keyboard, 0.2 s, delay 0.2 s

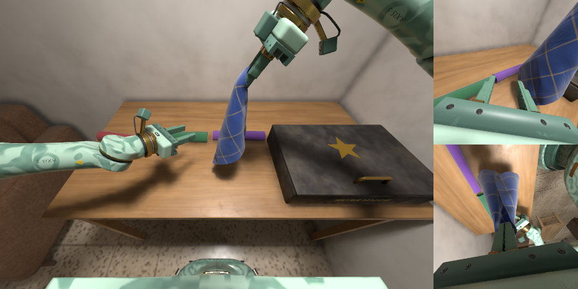R 70 162 332, -50 87 0, 0 0 -100, 2. L -103 351 348, 66 34 67, 71 1 -70, 44. Base. Head 0 50. Camera 529, 0 77 64, 100 0 0

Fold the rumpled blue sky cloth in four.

R> x2
